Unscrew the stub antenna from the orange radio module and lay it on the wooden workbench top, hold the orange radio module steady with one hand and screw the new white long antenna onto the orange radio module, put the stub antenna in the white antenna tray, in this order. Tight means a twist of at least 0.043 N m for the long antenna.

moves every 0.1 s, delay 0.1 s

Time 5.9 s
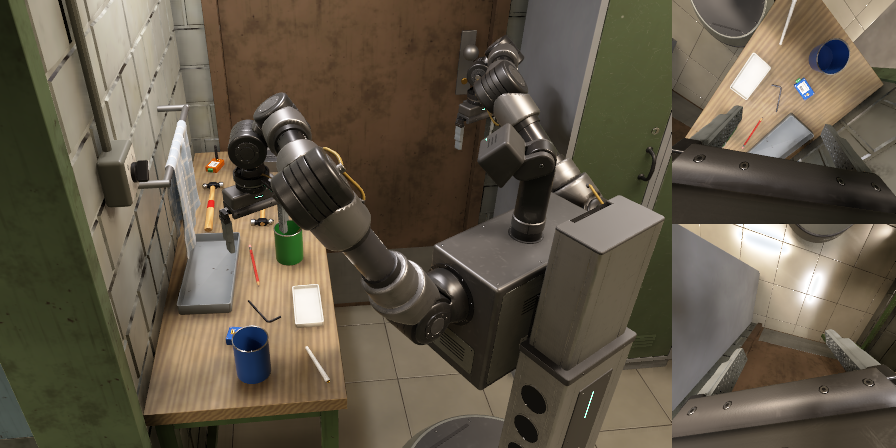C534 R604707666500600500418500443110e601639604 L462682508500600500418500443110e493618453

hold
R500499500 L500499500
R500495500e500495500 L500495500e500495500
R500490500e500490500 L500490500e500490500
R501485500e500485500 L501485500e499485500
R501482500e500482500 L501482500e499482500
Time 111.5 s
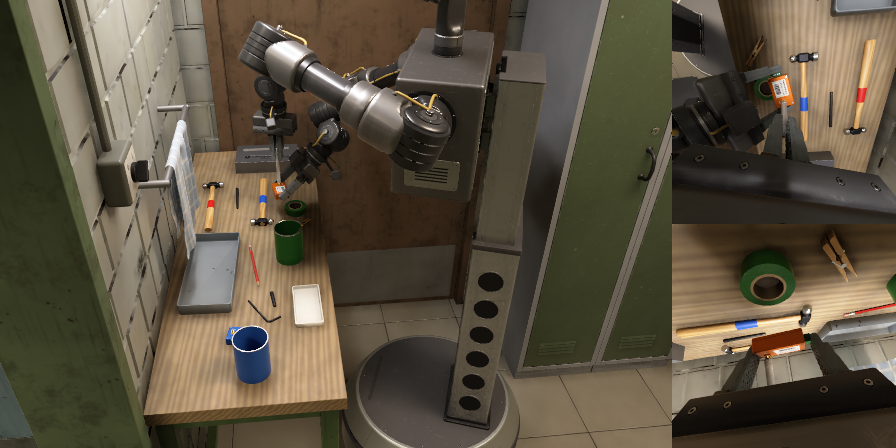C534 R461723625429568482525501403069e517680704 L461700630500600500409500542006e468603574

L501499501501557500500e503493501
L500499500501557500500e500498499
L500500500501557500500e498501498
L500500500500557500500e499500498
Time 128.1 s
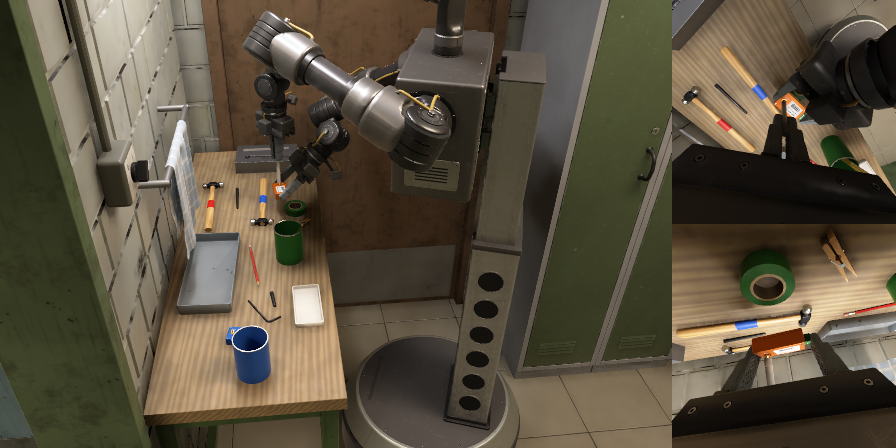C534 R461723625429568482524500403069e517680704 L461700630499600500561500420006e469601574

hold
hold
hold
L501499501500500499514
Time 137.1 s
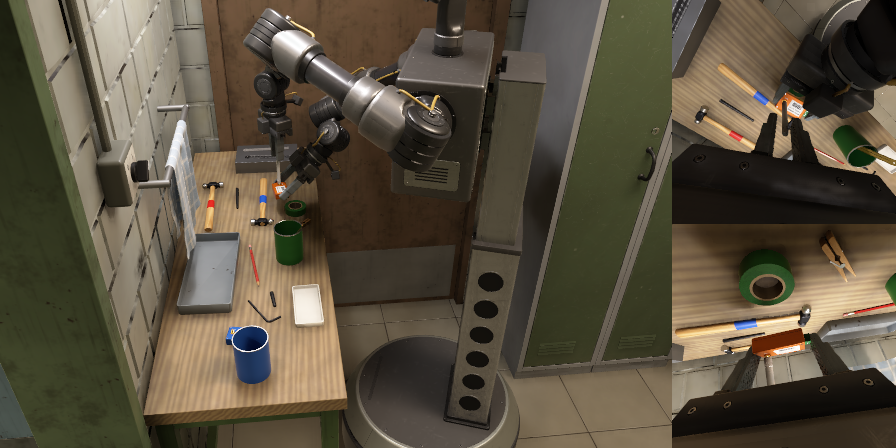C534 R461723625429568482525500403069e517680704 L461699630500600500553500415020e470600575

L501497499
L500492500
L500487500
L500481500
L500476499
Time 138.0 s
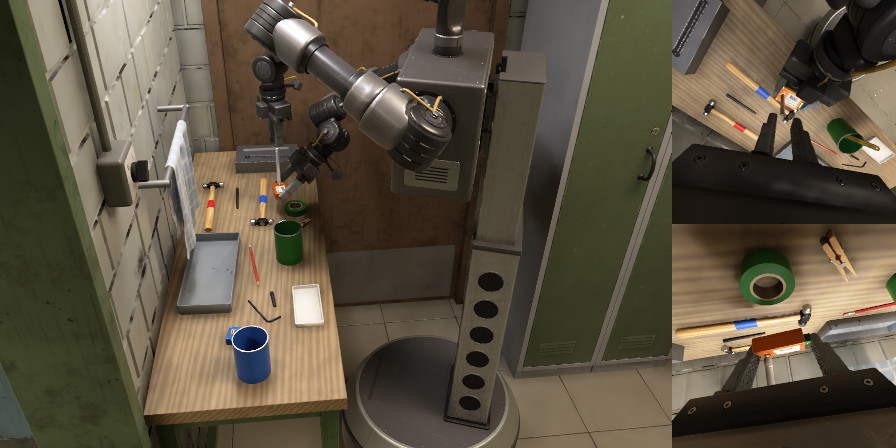C534 R461723625429568482525500403069e518680704 L461687629500600501555501416020e471591570

R479499522500506499500 L501484457507486500500
R471499530500508499500 L502488448509482500500
R466499536500510499500e501488510 L502492443510480500500
R464499540501511500500e500487510 L502496442510480499500
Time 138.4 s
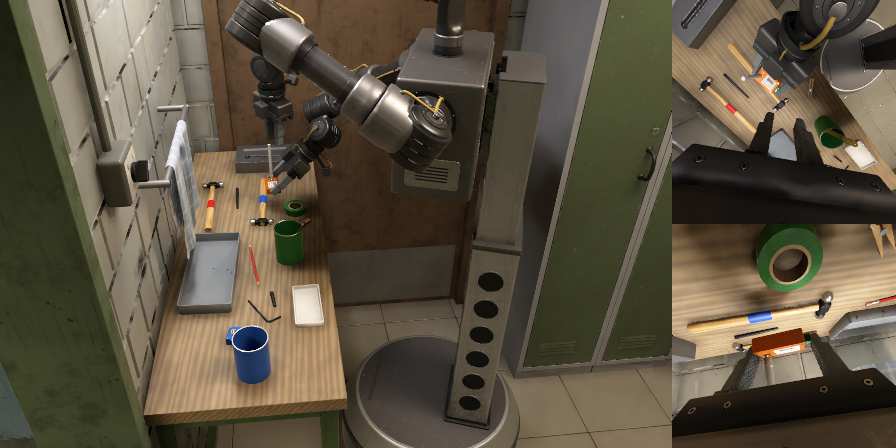C534 R451723635429569488516499401069e519677708 L462679610497599512571510431028e462584541

R463498542501511500500 L502502442510480498500
R463499541500511500500 L503509443510480498500
R462499542500511500500 L502516442510480497500
R462499542500511500500e495491502 L502521442510480496500
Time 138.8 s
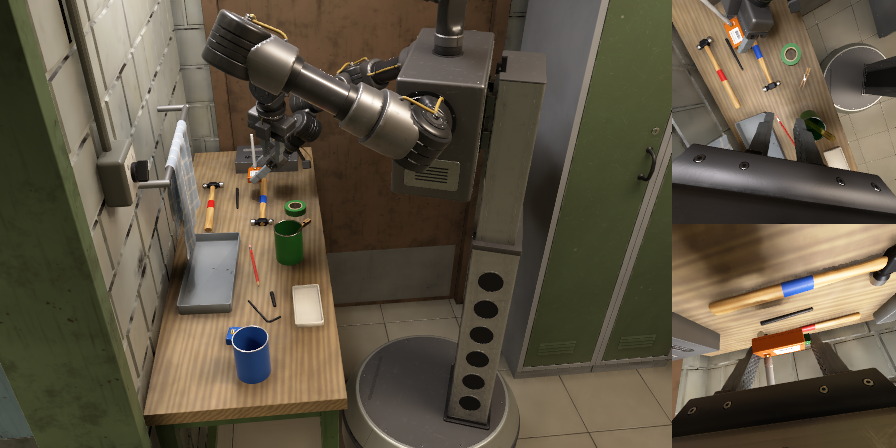C534 R436723651428570500500500400069e518673710 L463681587494597525588517455028e457589511

R462499541500511500500e492490500 L502525444510481496500
R463499541500511501500e491491497 L502528446510482496500
R465500540500511501500e491493495 L502531448510483496500
R466501539501510501500e491494494 L502535450510484495500
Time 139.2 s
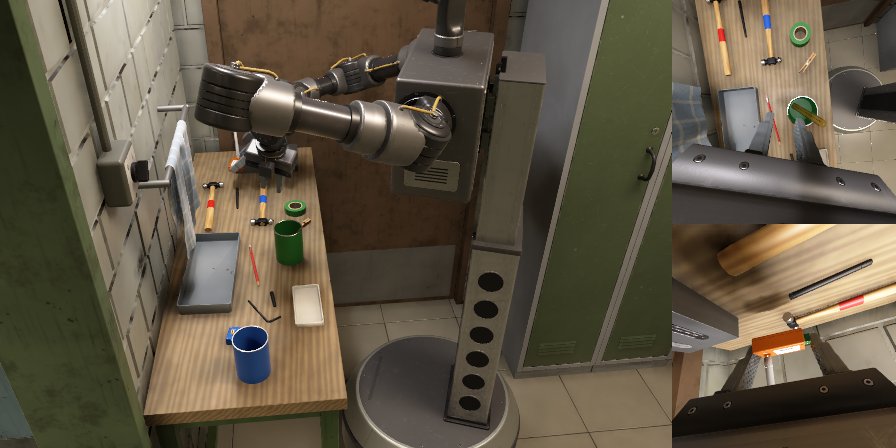C534 R423723666429570509487500401069e516670710 L463690568491593536596517479028e459600488

R468504536501508501500e490495493 L502539452509485495500
R471507532501506501500e490497492 L502542454509486495500
R474509530500505501500e490498491 L502543456509486495500
R477512527500505501500e491500490 L502543457509486495500
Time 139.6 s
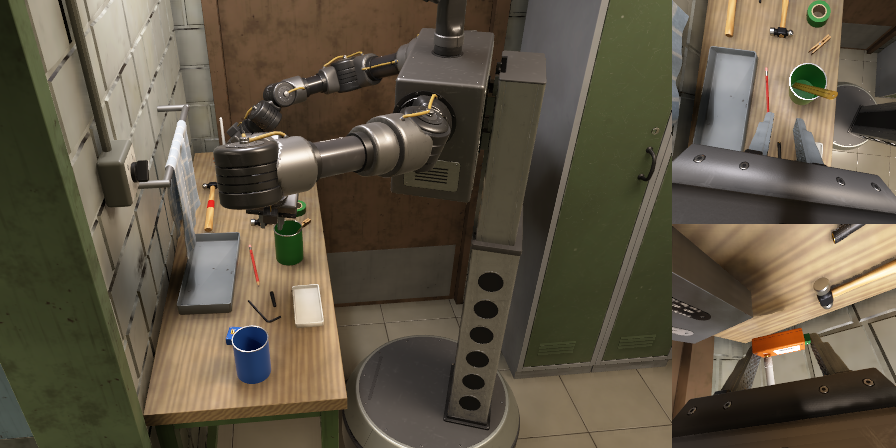C534 R410724681430569518476500403069e512668707 L464705549489588545599512501028e470620460

R482514523500504501500 L501540460508488495500e551536457
R486518518 L502535464507490495500
R491520513500501500500 L501527472505492496500
R496522508500501500500 L501518482504494498500
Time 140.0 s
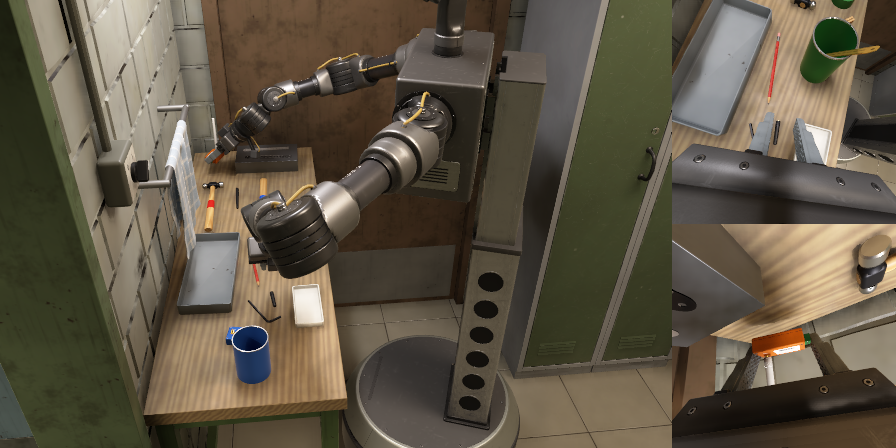C534 R401730691430568522470500404069e508669702 L465722531487583554598502521028e492636441

R499521504 L500510490502497499500
R500516501
R500510500
R501506499 L500500500
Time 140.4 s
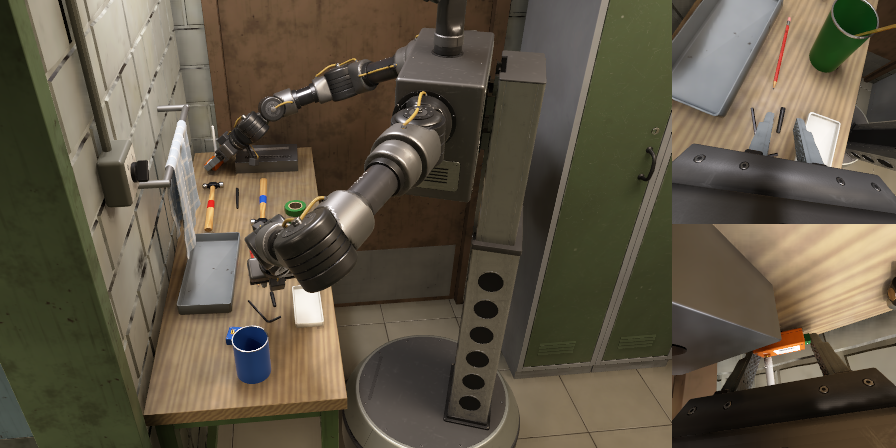C534 R400738693430568522470500405069e507672699 L465726528486582555597500524028e495637439

R501504500
hold
hold
hold
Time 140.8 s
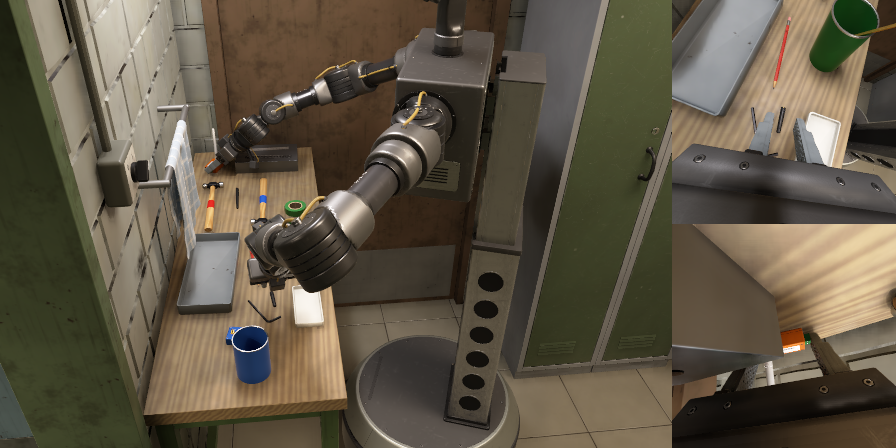C534 R401739693430568522470500405069e508673699 L465726528486582555597500524028e495637439

hold
hold
hold
L500501500
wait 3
R500500500500500500518
hold
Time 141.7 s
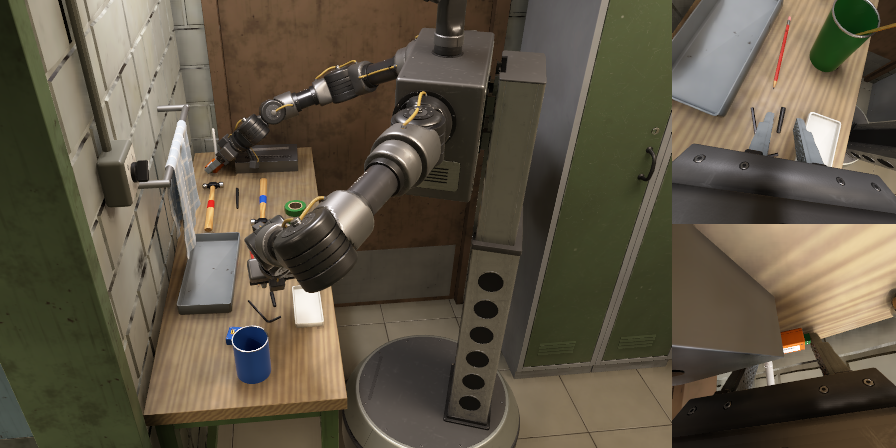C534 R401739693430568522470500405069e508673699 L465726528486582555597500524028e494637439

hold
hold
hold
hold
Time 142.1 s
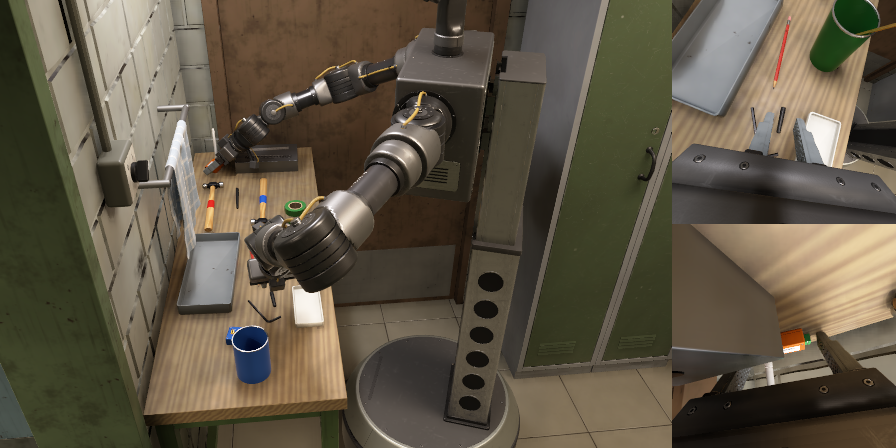C534 R401739693430568522470500405087e508673699 L465726528486582555597500524028e494637439

R500499500 L500501501500499500497
R501497499 L500504502
R502494499 L500510503
R504491499 L500517504e494511504
R507486499 L500521506e491514507
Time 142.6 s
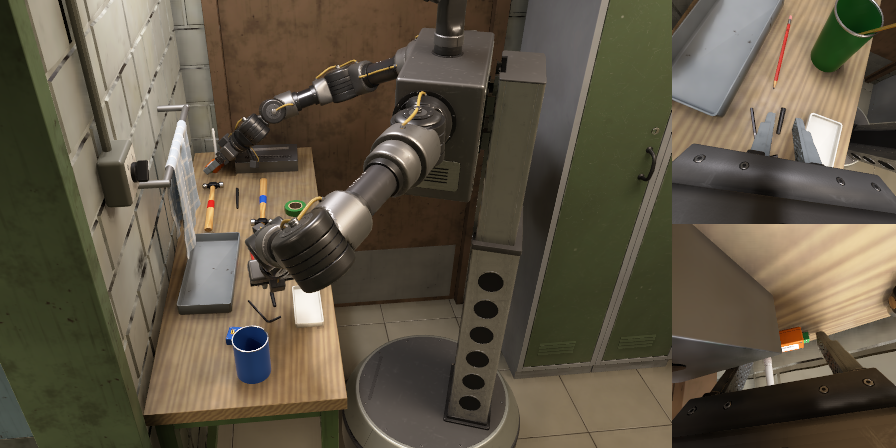C534 R401738692430568522470500405087e508672700 L465728528486582555597500525025e493638440

R510479497 L500523507e488513509
R514473496 L499520506e488510509
R518468494 L500516505e491508507
R523465494 L499510503
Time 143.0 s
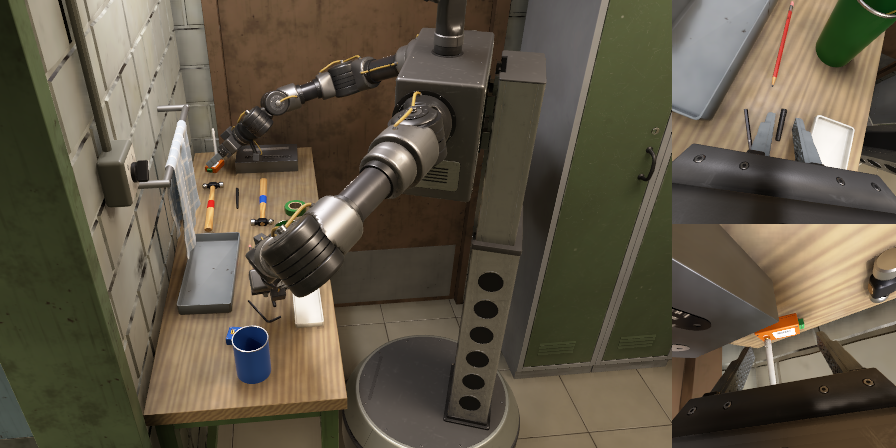C534 R406729691430568522470500405087e512669707 L464737531486582555597500525025e488643444

R527462492e512487520 L500506502
R528464491
R526468492 L500501500
R521476494
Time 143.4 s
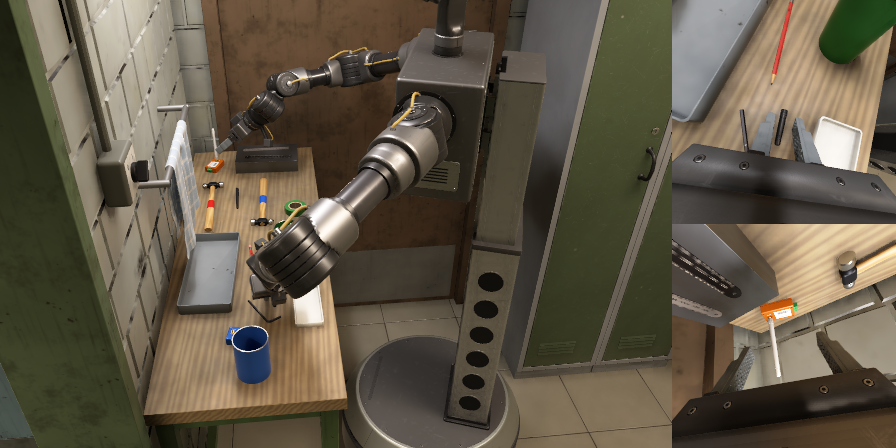C534 R415716688430568522470500405087e516666713 L464740532486582555597500525025e487645445

R514484496
R508491497
hold
R501499500
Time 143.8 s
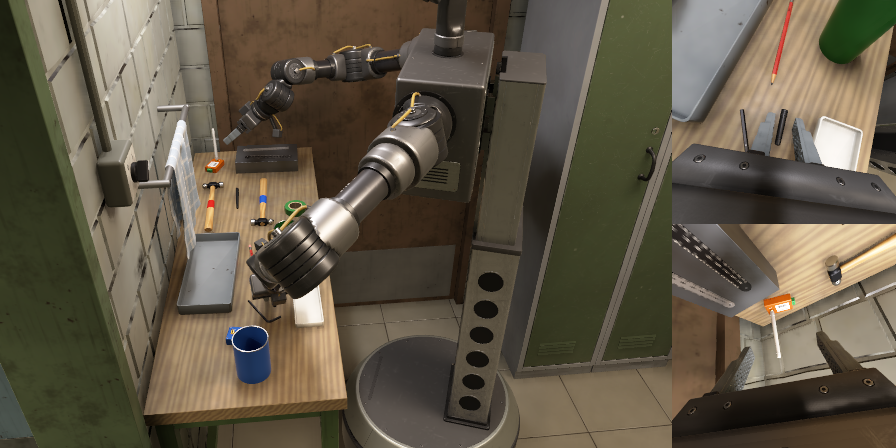C534 R422709686430568522470500405087e517664715 L464740532485582555597500525025e487645445

hold
L500500500500500500475
hold
hold
hold
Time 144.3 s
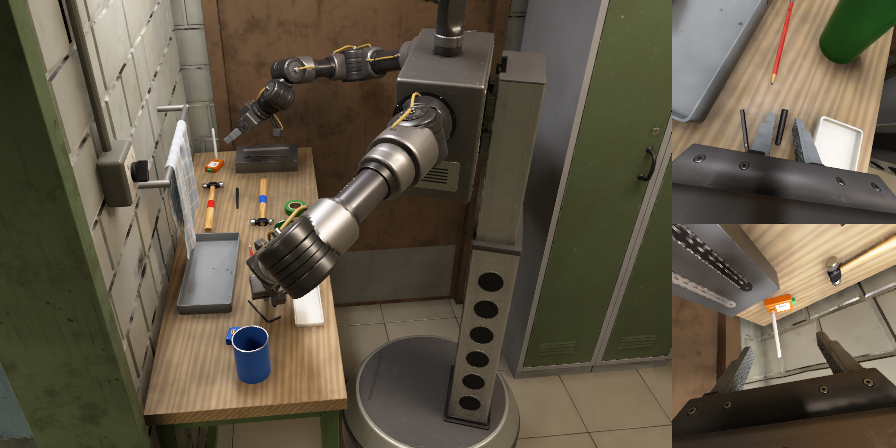C534 R422709686430568522470500405087e517664715 L464740532485582555597500525024e487645445

hold
hold
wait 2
L500496500
L501492500
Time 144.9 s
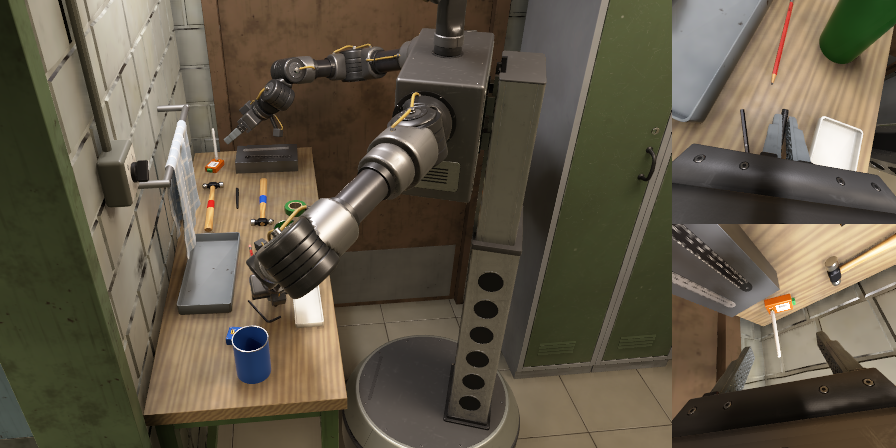C534 R422709686430568522470500405087e517664715 L464740532485582555597500525007e487645445

L502486500
L505483499500501500500
L512481497500502500500
L520482495500504500500
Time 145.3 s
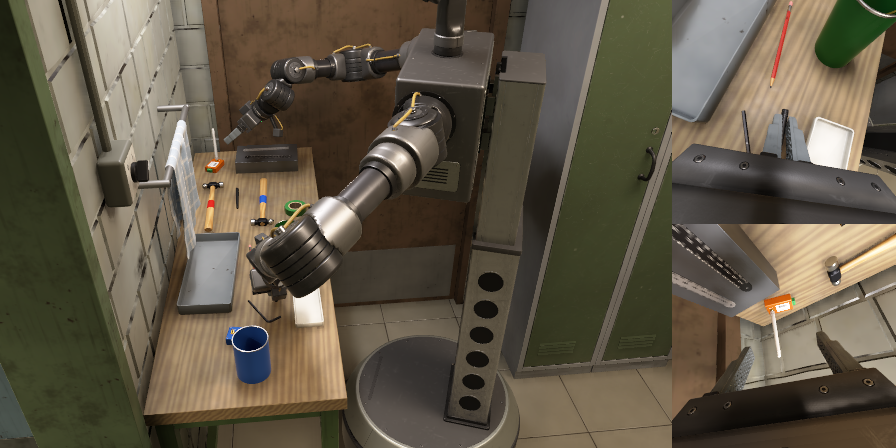C534 R421709686430568522470500405087e517664715 L465735531486582555597500525007e489642443

L529488492500505500500
L535494490500507500500
L535502490500507499500
L530508491500506499500
